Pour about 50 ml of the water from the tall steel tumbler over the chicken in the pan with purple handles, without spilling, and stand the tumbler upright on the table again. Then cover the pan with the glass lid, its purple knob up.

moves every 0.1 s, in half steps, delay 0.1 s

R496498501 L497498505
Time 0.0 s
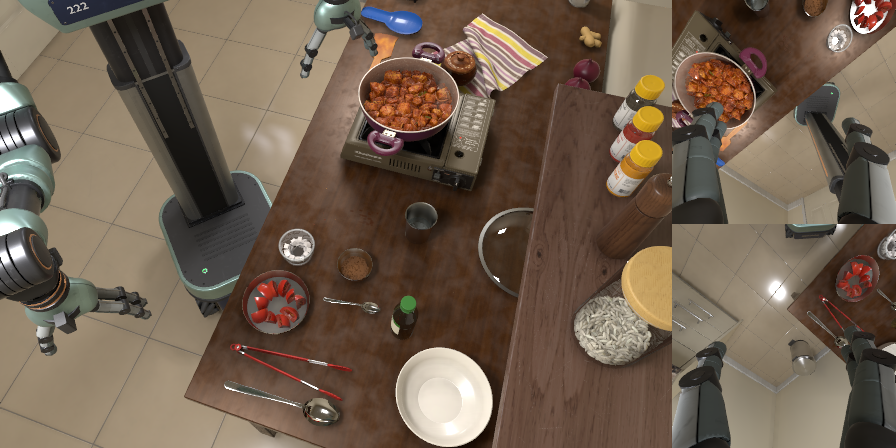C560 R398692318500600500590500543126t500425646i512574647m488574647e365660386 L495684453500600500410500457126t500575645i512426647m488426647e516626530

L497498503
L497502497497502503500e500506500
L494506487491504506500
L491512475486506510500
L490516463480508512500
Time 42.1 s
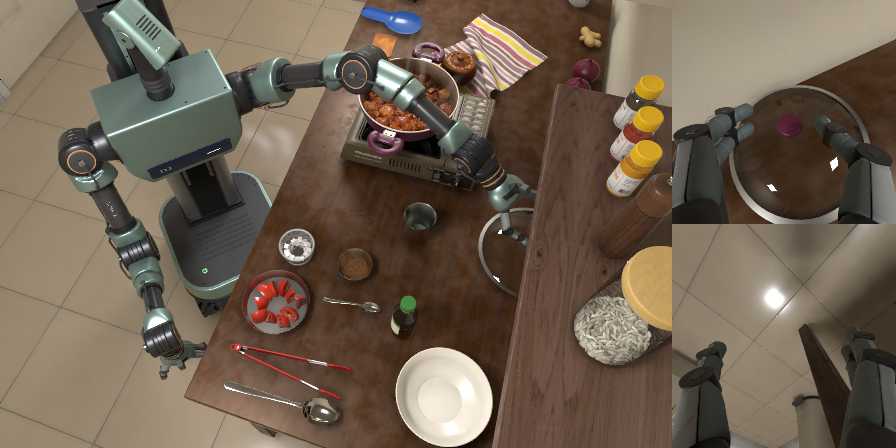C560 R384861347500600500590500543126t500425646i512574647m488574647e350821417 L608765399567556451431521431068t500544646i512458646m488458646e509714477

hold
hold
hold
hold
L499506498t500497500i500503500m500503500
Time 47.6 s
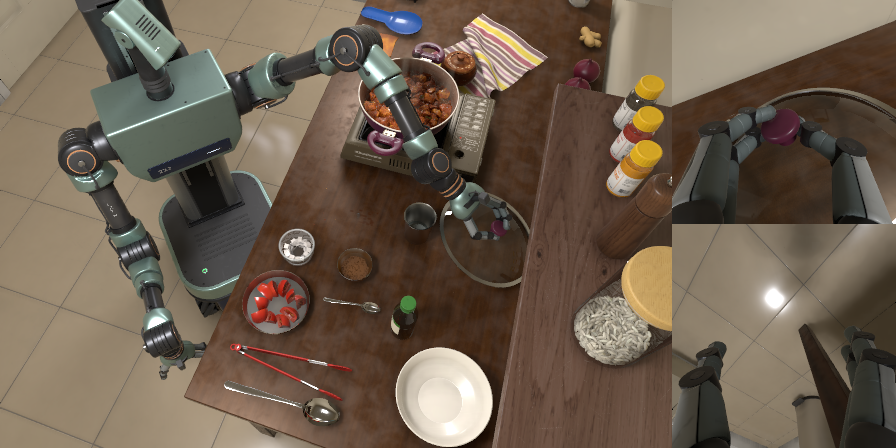C560 R383861347500600500590500543126t500425646i512574647m488574647e350821417 L588772400571555457438523425013t500515644i512483644m488486645e505704483

L501514498
L500512500
L498514501
L496514501t500499499i500498502m500500499
L496512501
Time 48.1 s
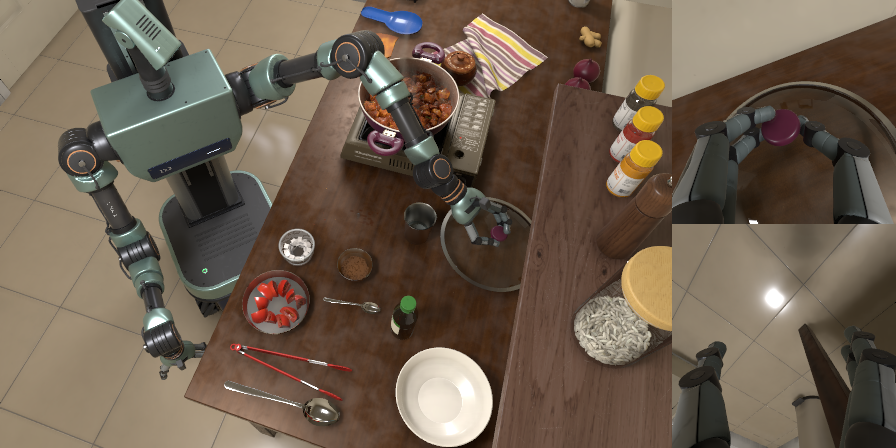C560 R384861347500600500590500543126t500425646i512574647m488574647e350821417 L589776399571556457438522425018t500519644i512483643m488484646e505706481

L497512503t500499498i500495502m500498498
L497508503i500495503
L497506503t500501498i500492503m500497497
Lt500510500i500483505m500489498
Lt500513501i500479505m500488498
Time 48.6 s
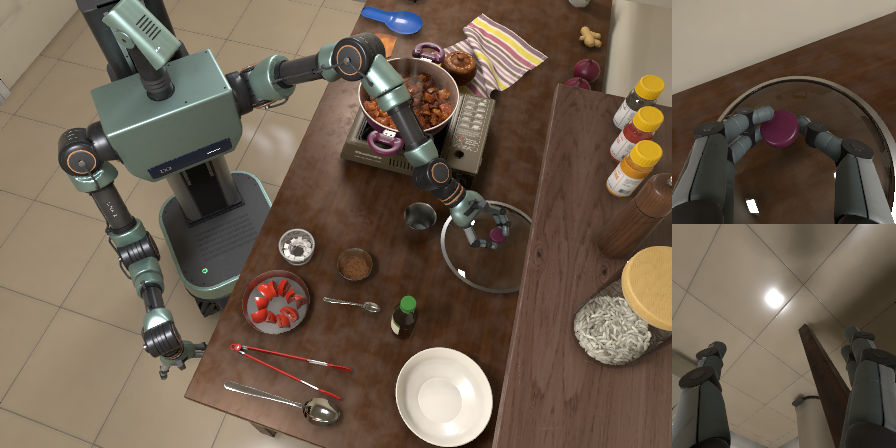C560 R384861347500600500590500543126t500425646i512574647m488574647e350821417 L589779399571555457438522425024t500521643i512481643m488478646e506707480

Lt500512502i500477505m500489499
Lt500505502i500493501m500494500
Li500505499m500499501
Li500509499m500502502
hold
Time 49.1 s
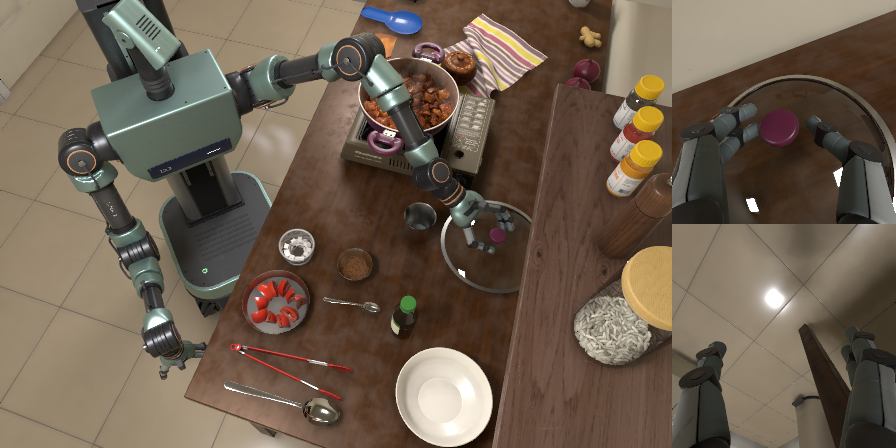C560 R383862347500600500590500543126t500425646i512574647m488574647e350821417 L589779399571556457437522425050t500533645i512464647m488467645e506707480

hold
hold
L496496501t500504500i500496500m500496500
L496490501t500507500i500493500m500493500
L496484501m500494500
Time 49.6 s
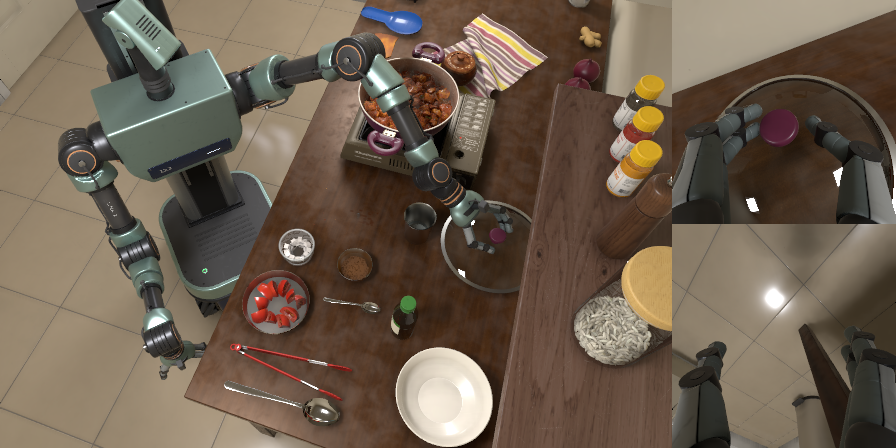C560 R384862347500600500590500543126t500425646i512574647m488574647e350821417 L589779399571556457437522425049t500534646i512467647m488467647e506707480

L495484504503502503500
L491488506507504504500
L493490506508504506500
L495492504508506508500
L498490501508508506500
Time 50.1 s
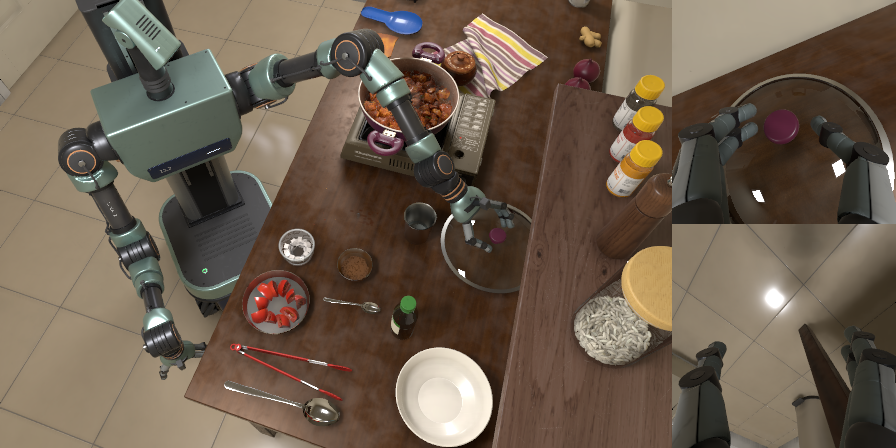C560 R384862347500600500590500543126t500425646i512574647m488574647e350821417 L588776400566562458434523429059t500539646i512462647m488462647e505705482

L500488500510508506500
L498490501510508506500
L498492501508510506500
L499494502508510508500
L499494502508510508500
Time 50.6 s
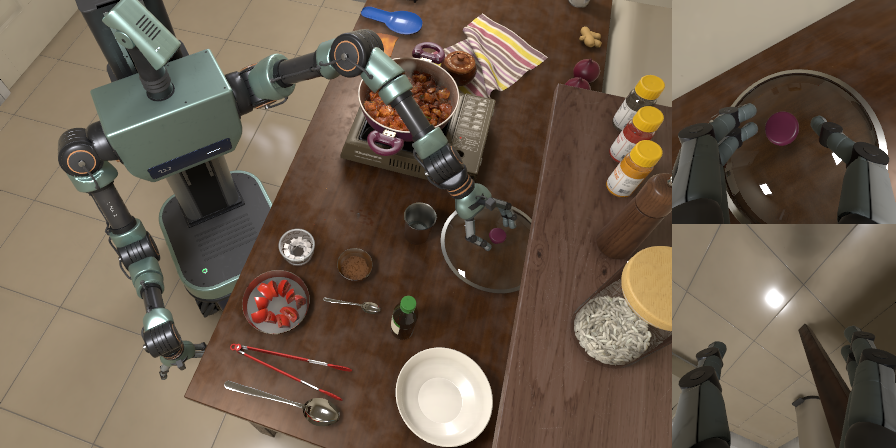C560 R384862347500600500590500543126t500425646i512574647m488574647e350821417 L588775400560568458428524436059t500539646i512462647m488462647e505705481

L499492502508512508500
L498492501506514509500
L498492501506514509500
L499494502507516511500
L499494502506518513500
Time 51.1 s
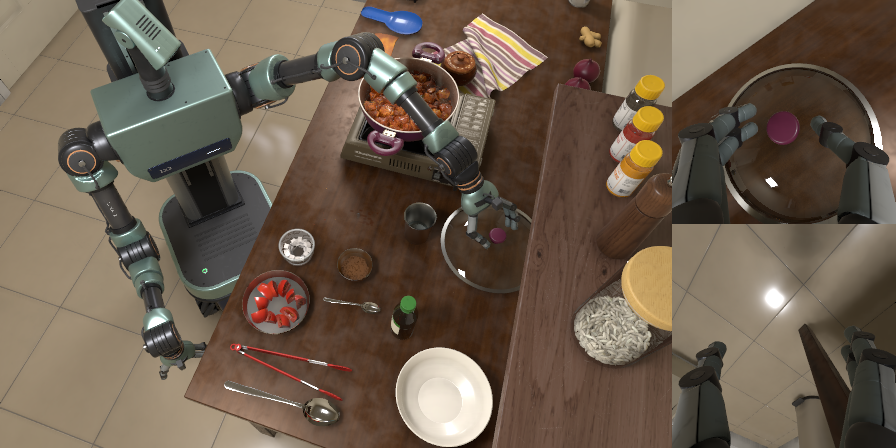C560 R384861347500600500590500543126t500425646i512574647m488574647e350821417 L588774400549576457419522446059t500539646i512462647m488462647e506707480

L499494504504520514500
L497496505503522512500
L495496505501522510500
L495494504500516508500
L496492501499510504500
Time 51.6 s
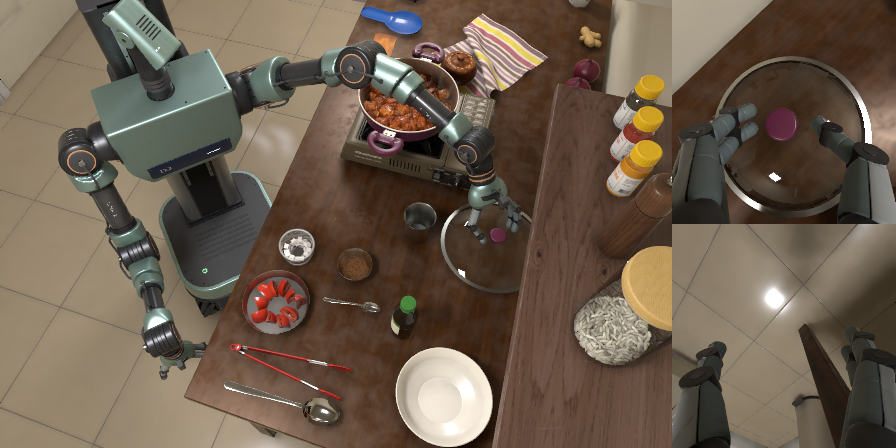C560 R384862347500600500590500543126t500425646i512574647m488574647e350821417 L588774400532582452408514463059t500539646i512462647m488462647e508711478

L496494499499506502500
hold
hold
hold
hold
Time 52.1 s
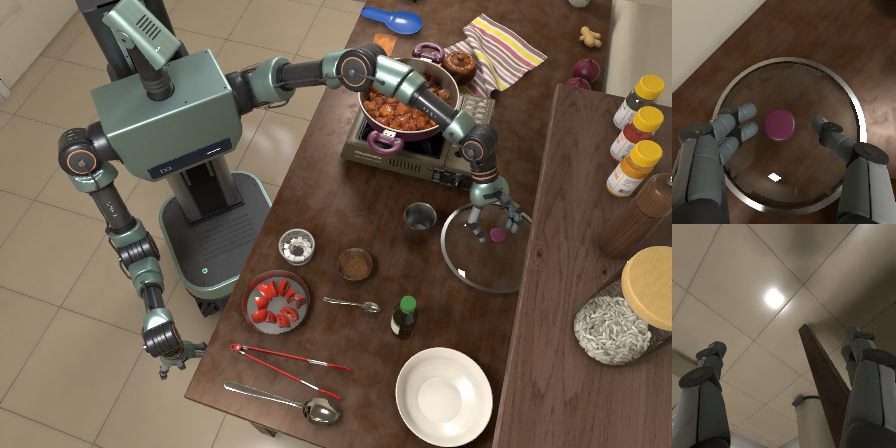C560 R384862347500600500590500543126t500425646i512574647m488574647e350821417 L587773400528582450407512466059t500539646i512462647m488462647e508713478

hold
L503506503t500499500i500501500m500501500
L507516504t500492499i500506499m500506499
L505520503t500497500i500504500m500503500
L502516501t500491499i500507499m500507499
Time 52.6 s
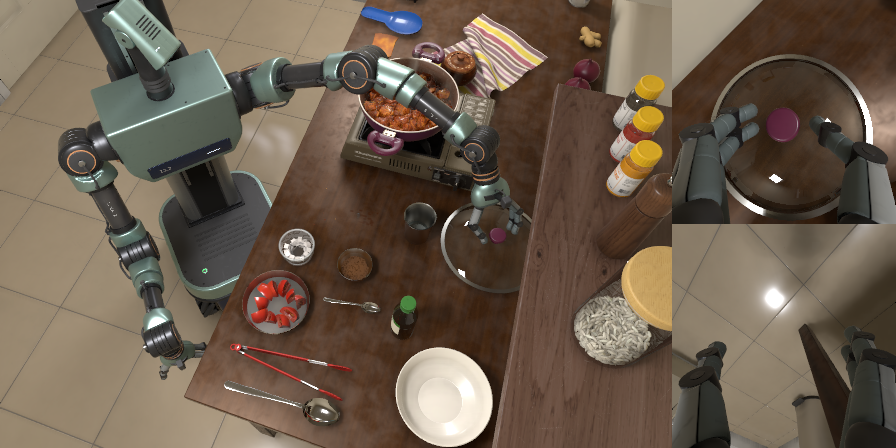C560 R384862347500600500590500543126t500425646i512574647m488574647e350821417 L589776401528582450407512466053t500535645i512465647m488465646e509714477

L499506502t500480495i500516497m500516497
Lt500500501i500501500m500501500
Lt500506501m500496501
Lt500504502i500501502m500497502
Lt500501501i500511501m500499501
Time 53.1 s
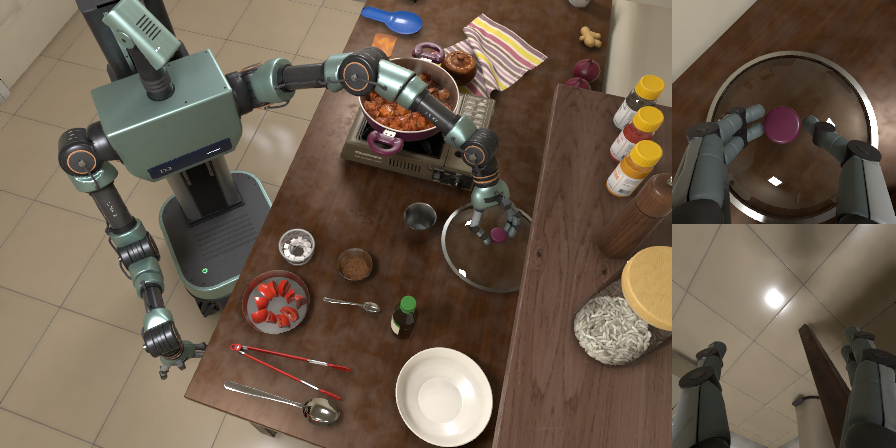C560 R384861347500600500590500543126t500425646i512574647m488574647e350821417 L589778401528582450407512466045t500532645i512470646m488469646e509715477

Lt500499500i500512500
Lt500501500i500513500
L496498501t500492498i500504498m500506499
Lt500478493i500513494m500516496
Lt500467487i500521490m500525492
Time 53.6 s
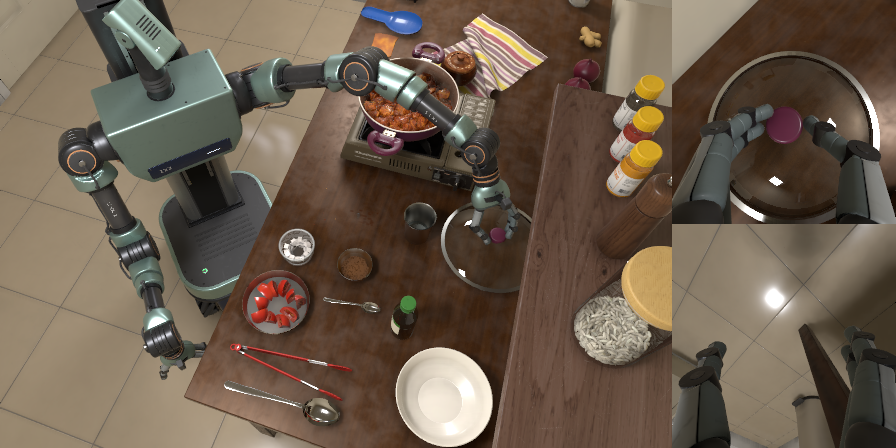C560 R384861347500600500590500543126t500425646i512574647m488574647e350821417 L589778401528582450407512466035t500528645i512480647m488472647e509715477

Lt500475490i500520491m500518494
Lt500477492i500520493
Lt500478492m500516495
hold
L498492501
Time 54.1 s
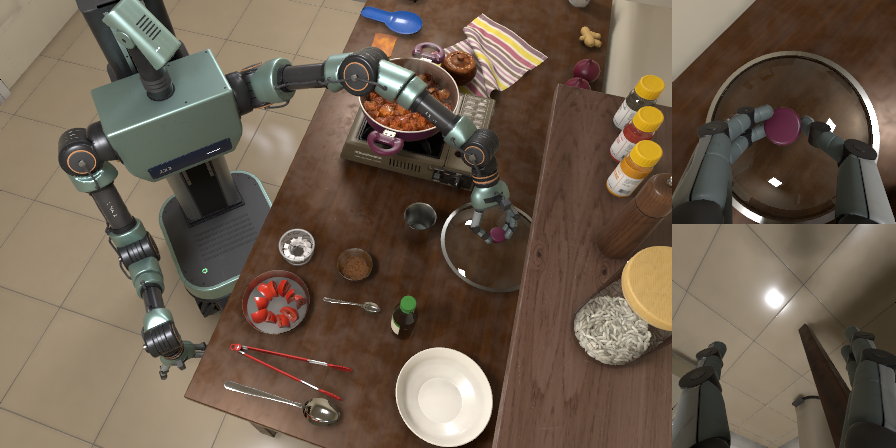C560 R384861347500600500590500543126t500425646i512574647m488574647e350821417 L589778401528582450407512466029t500525644i512480646m488476646e509715477

L498488501
L496482501
L494478502t500474489i500523491m500519494
L496478501t500471488i500525490m500521493
L497480503t500468485i500527488m500524491
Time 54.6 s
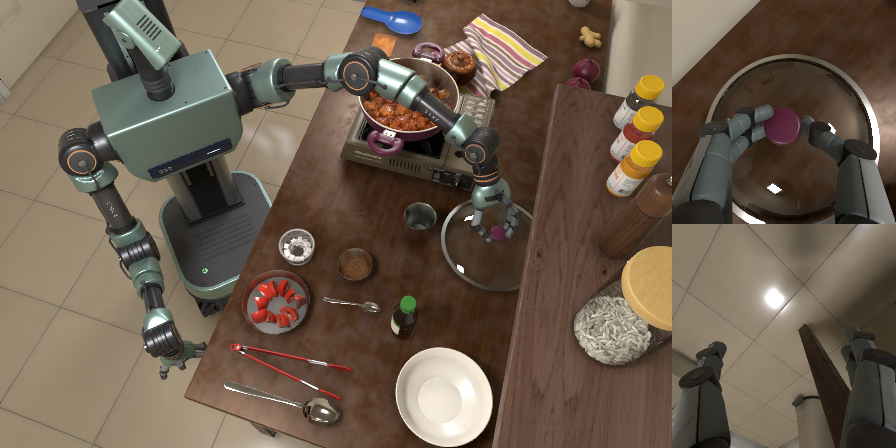C560 R384861347500600500590500543126t500425646i512574647m488574647e350821417 L589776401528582450407512466029t500525644i512480646m488476645e509715477

L497486503
hold
hold
hold
hold
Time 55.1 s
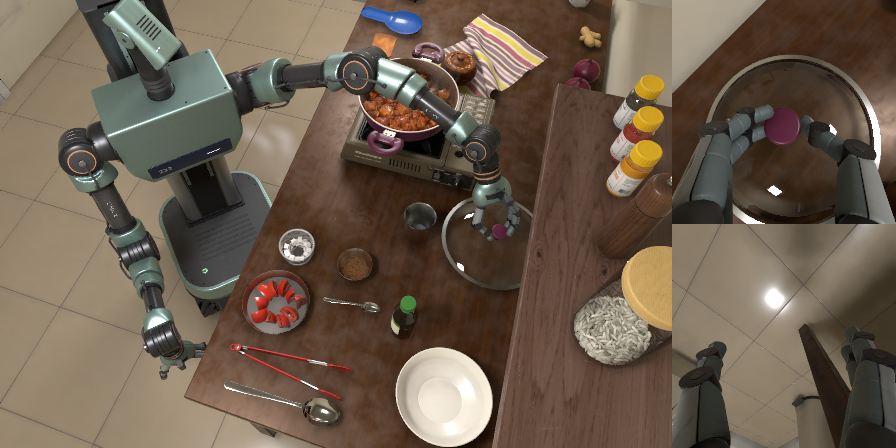C560 R384862347500600500590500543126t500425646i512574647m488574647e350821417 L589774401528582450407512466028t500524644i512480646m488477645e509714477

hold
L494492502
hold
hold
L496492501
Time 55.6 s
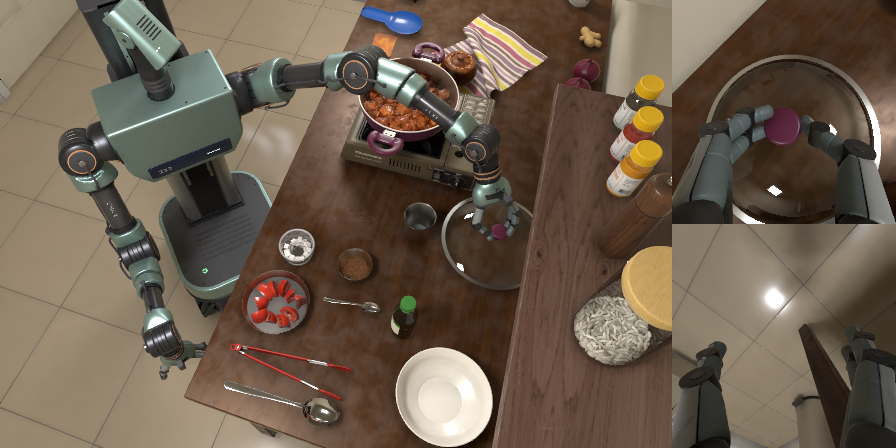C560 R384862347500600500590500543126t500425646i512574647m488574647e350821417 L589774401528582450407512466028t500524644i512480646m488477645e509714477

hold
hold
hold
hold
hold
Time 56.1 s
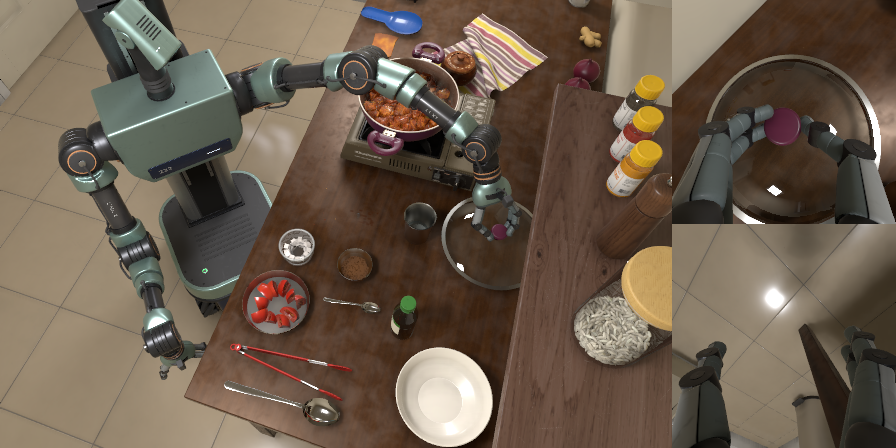C560 R384862347500600500590500543126t500425646i512574647m488574647e350821417 L589774400528582450407512466028t500524644i512480646m488477645e509714477

hold
hold
hold
hold
hold
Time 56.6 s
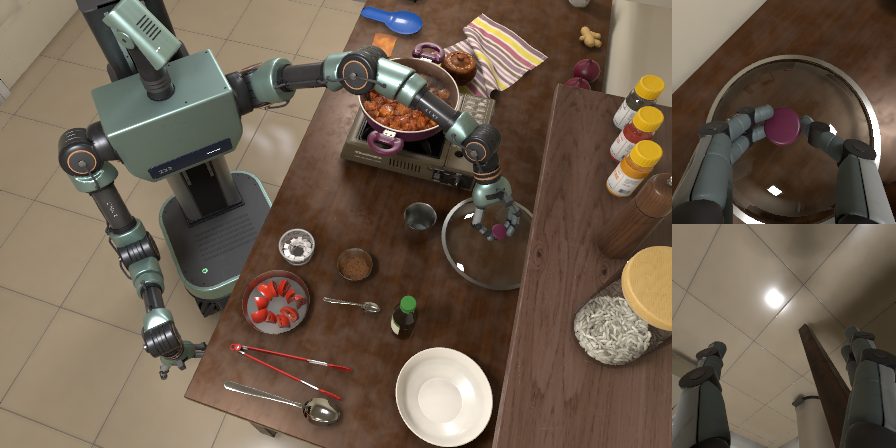C560 R384862347500600500590500543126t500425646i512574647m488574647e350821417 L589774400528582450407512466028t500524644i512480646m488477645e509714477

hold
hold
hold
hold
hold
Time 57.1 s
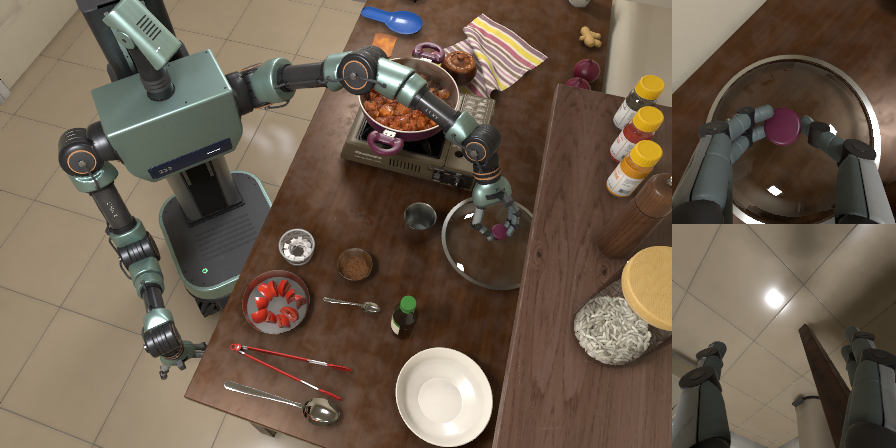C560 R384862347500600500590500543126t500425646i512574647m488574647e350821417 L589774400528582450407512466028t500524644i512480646m488477645e509714477

hold
hold
hold
hold
hold
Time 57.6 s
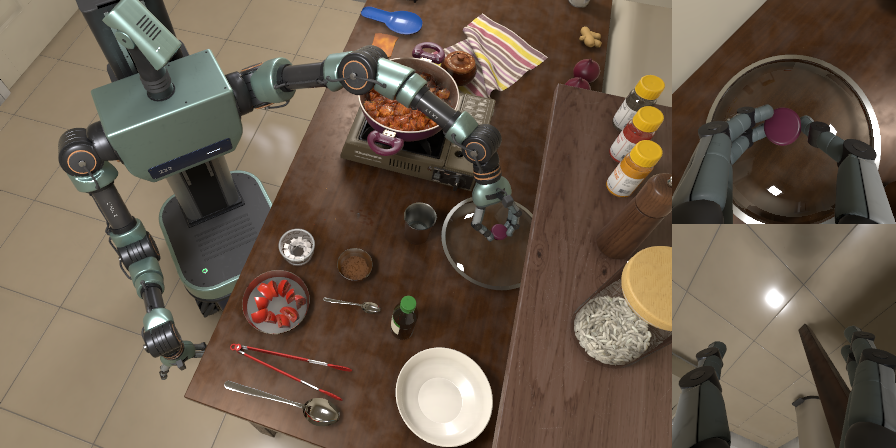C560 R384862347500600500590500543126t500425646i512574647m488574647e350821417 L589774400528582450407512466028t500524644i512480646m488477645e509714477

hold
hold
hold
hold
hold
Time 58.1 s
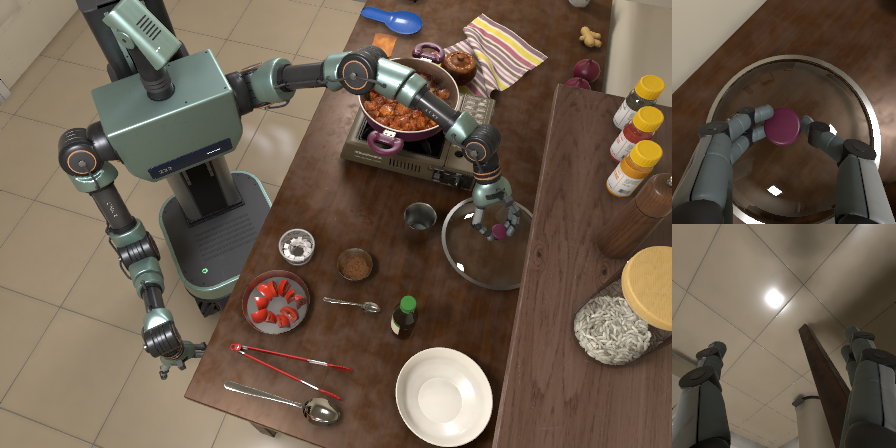C560 R384862347500600500590500543126t500425646i512574647m488574647e350821417 L589774400528582450407512466028t500524644i512480646m488477645e509714477

hold
hold
hold
hold
hold
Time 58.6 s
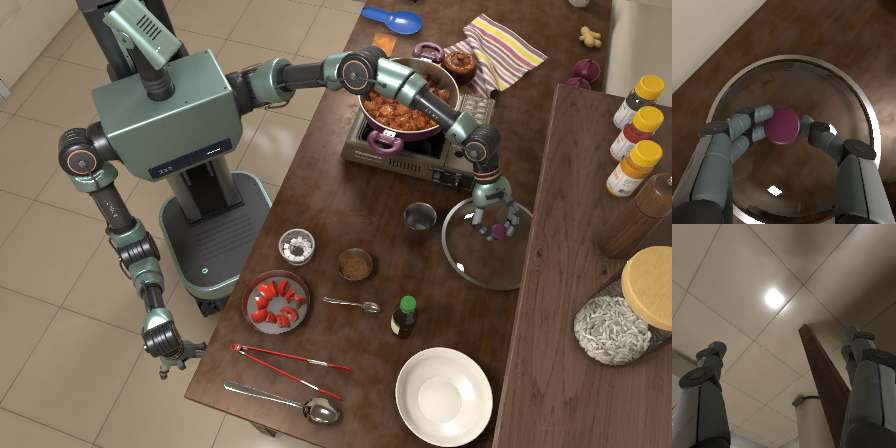C560 R384862347500600500590500543126t500425646i512574647m488574647e350821417 L589774400528582450407512466028t500524644i512480646m488477645e509714477

hold
hold
hold
hold
hold
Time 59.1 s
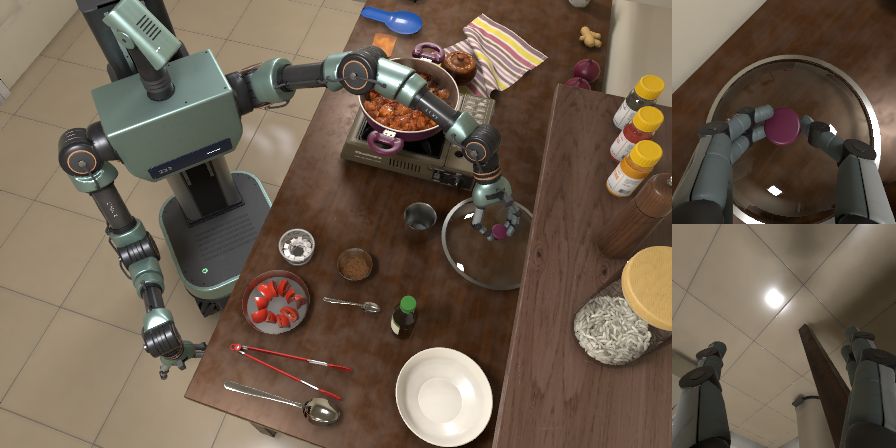C560 R384862347500600500590500543126t500425646i512574647m488574647e350821417 L589774400528582450407512466028t500524644i512480646m488477645e509714477

hold
hold
hold
hold
hold
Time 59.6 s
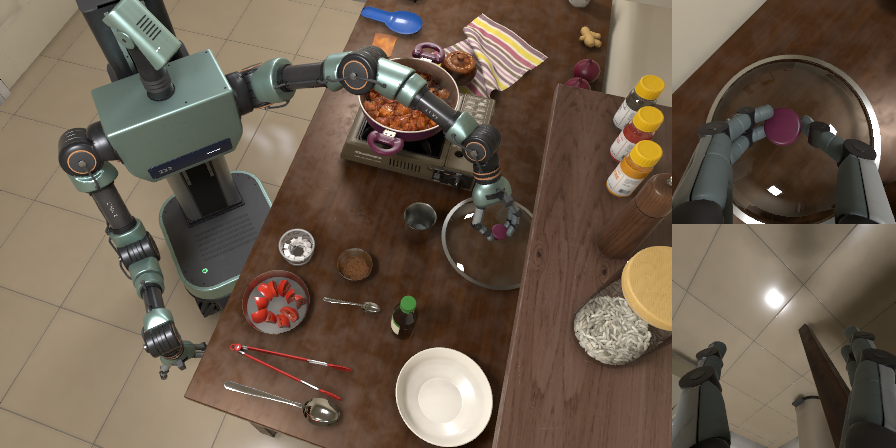C560 R384862347500600500590500543126t500425646i512574647m488574647e350821417 L589774400528582450407512466028t500524644i512480646m488477645e509714477

hold
R498494501 L496490501
R498484501e501486498 L496480501e499488496
R498472501e501470498 L497466503e499474496
R498460501e501460498 L495454504e499462496
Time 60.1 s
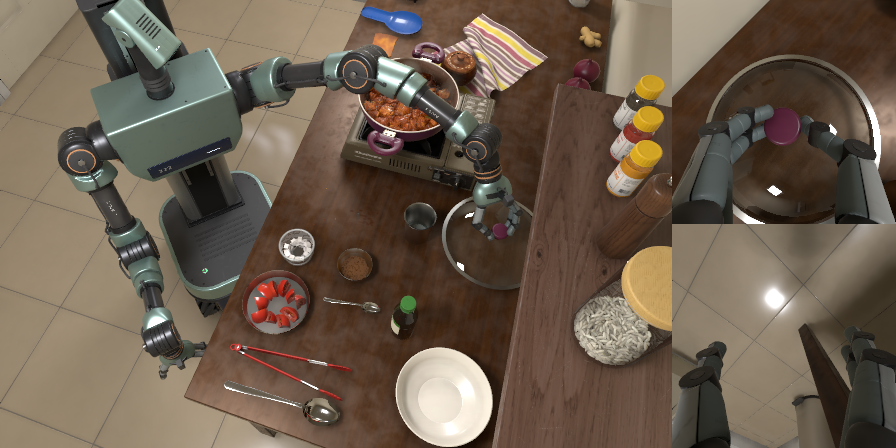C560 R384859347500600500590500543126t500425646i512574647m488574647e350820417 L589772400528582450407512466028t500524644i512480646m488477645e509713477

R499452502e501456498 L495446504e499458496
R498444501e503454495 L496440501i500526489e498456494
R498448501e501456496 L496442501e498458494
R498454501e501456498 L496450501e499460496
R498458501e501458498 L497454503e499460496
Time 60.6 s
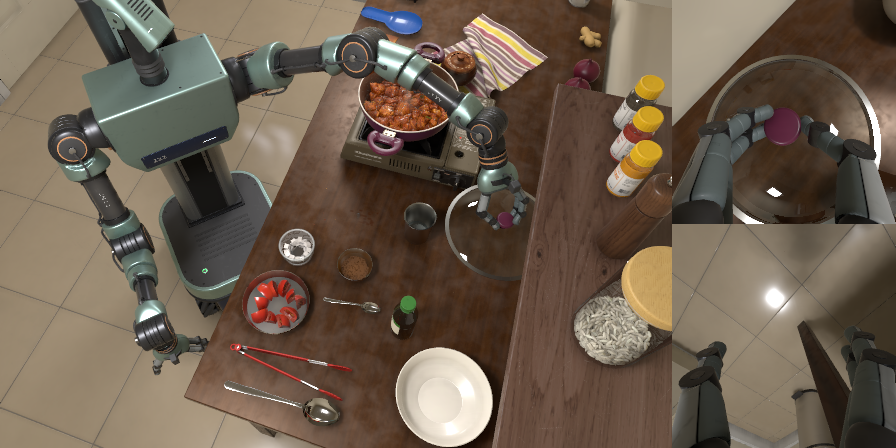C560 R384845347500600500590500543126t500425646i512574647m488574647e350806417 L589757400528582450407512466028t500524644i512480646m488477645e509699477

R498456501e501458498 L497452503e499460496
R498456501e501458498 L497450503e499460496
R498460501e501458498 L494454502e499462496
R498460501e501458498 L494454502e499462496
R499458502e501458498 L496454501e500462494
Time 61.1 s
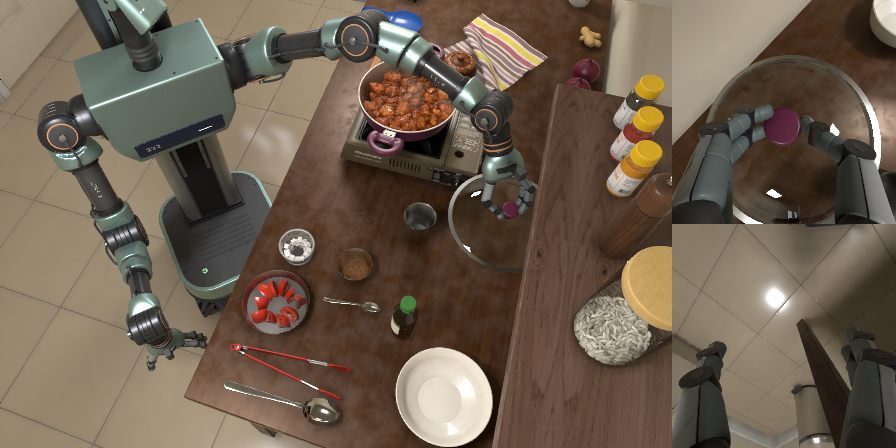C560 R384835347500600500590500543126t500425646i512574647m488574647e350797417 L589748400528582450407512466028t500524644i512480646m488477645e509690477

R499456502e501456498 L497452503e500462494
R498454501e501456498 L497450503e499458496
R496458501e501458498 L495452504e499460496
R496458501e501458498 L494454502e499460496
R498458501e501458498 L496454501e500462494
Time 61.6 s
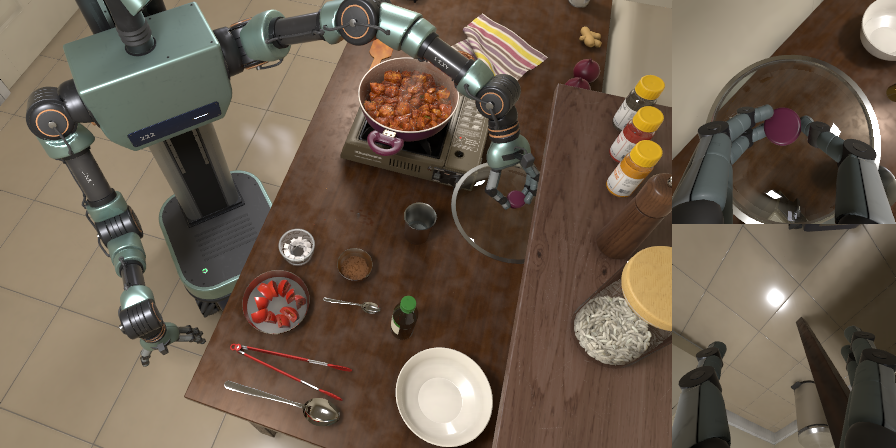C560 R384823347500600500590500543126t500425646i512574647m488574647e350786417 L589736400528582450407512466028t500524644i512480646m488477645e509678477

R498462501e501456498 L497458503e500462494
R498474501e500462500 L495468504e501468496
R497484503e500478500 L495480504e501482496
R497494503
R498498501
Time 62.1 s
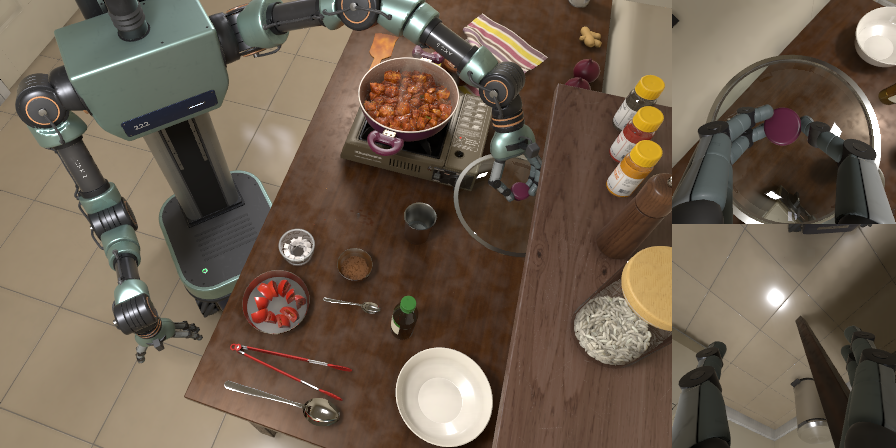C560 R384817347500600500590500543126t500425646i512574647m488574647e350776417 L589729401528582450407512466028t500524644i512480646m488477645e509669477

hold
hold
L494490502
hold
hold
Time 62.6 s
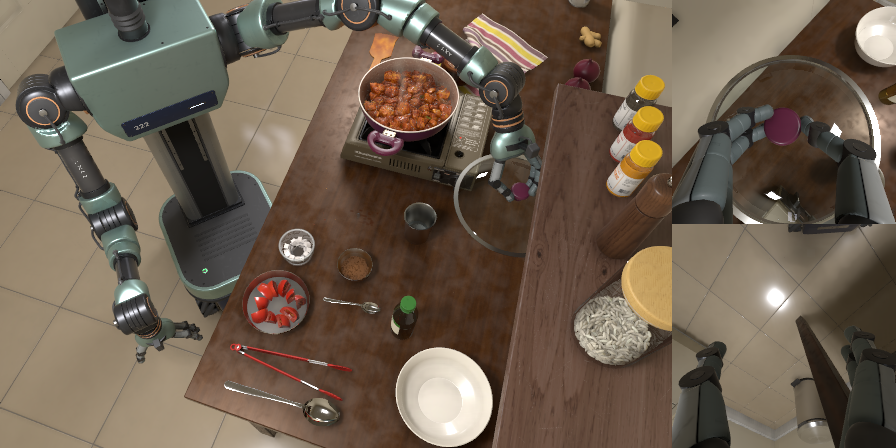C560 R384817347500600500590500543126t500425646i512574647m488574647e350776417 L589729400528582450407512466028t500524644i512480646m488477645e509669477

hold
hold
hold
hold
hold
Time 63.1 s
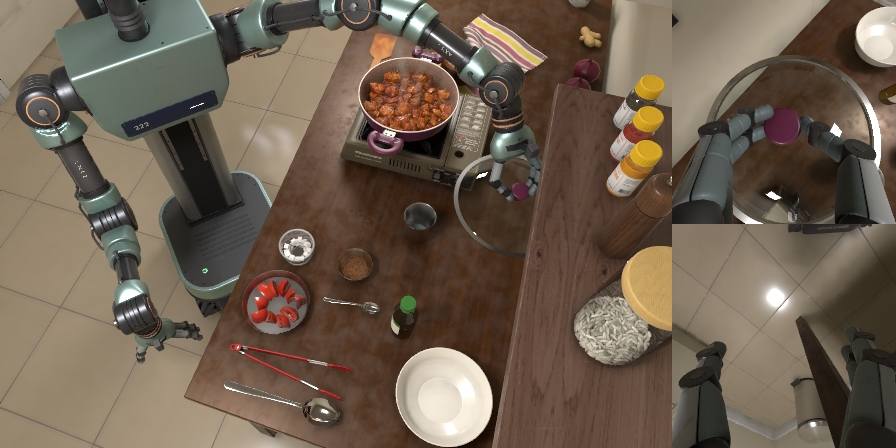C560 R384817347500600500590500543126t500425646i512574647m488574647e350776417 L589729400528582450407512466028t500524644i512480646m488477645e509669477

hold
hold
hold
hold
hold
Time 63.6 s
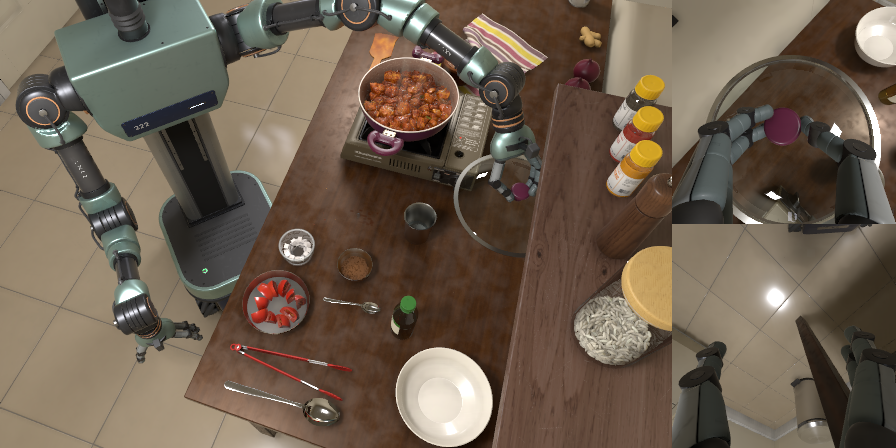C560 R384817347500600500590500543126t500425646i512574647m488574647e350776417 L589729400528582450407512466028t500524644i512480646m488477645e509669477

hold
hold
hold
hold
hold
